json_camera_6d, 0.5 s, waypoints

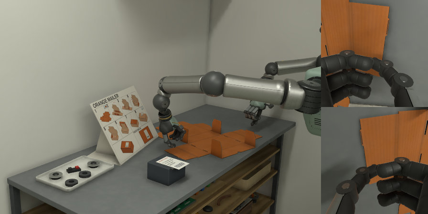R 509 87 2194, -30 95 4, -73 -21 -65, 0, tips 0 -1 146, 23 12 109, 0 11 109, -23 11 108. L 61 175 1863, 25 85 47, -74 48 -47, 0, tips 0 0 145, 23 -11 109, 0 -11 108, -23 -11 109. Base. Camera 721, 2 -96 -27
{"right": {"position": [0.509, 0.087, 2.194], "rotation": [0.612, 0.228, -0.757, -0.730, -0.206, -0.652], "gripper": 0.000, "thumb": [0.000, -0.001, 0.146], "index": [0.023, 0.012, 0.109], "middle": [0.000, 0.011, 0.109], "ring": [-0.023, 0.011, 0.108]}, "left": {"position": [0.061, 0.175, 1.863], "rotation": [0.620, 0.234, -0.749, -0.745, 0.476, -0.468], "gripper": 0.000, "thumb": [0.000, 0.000, 0.145], "index": [0.023, -0.011, 0.109], "middle": [0.000, -0.011, 0.108], "ring": [-0.023, -0.011, 0.109]}, "base": [0.000, 0.000, 0.000]}

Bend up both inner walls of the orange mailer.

{"right": {"position": [0.522, 0.099, 2.209], "rotation": [0.612, 0.227, -0.757, -0.731, -0.204, -0.652], "gripper": 0.000, "thumb": [0.000, 0.000, 0.145], "index": [0.023, 0.011, 0.108], "middle": [0.000, 0.012, 0.109], "ring": [-0.023, 0.011, 0.108]}, "left": {"position": [0.051, 0.191, 1.843], "rotation": [0.620, 0.231, -0.750, -0.744, 0.475, -0.469], "gripper": 0.000, "thumb": [0.000, 0.001, 0.146], "index": [0.023, -0.012, 0.109], "middle": [0.000, -0.011, 0.108], "ring": [-0.023, -0.012, 0.109]}, "base": [0.000, 0.000, 0.000]}
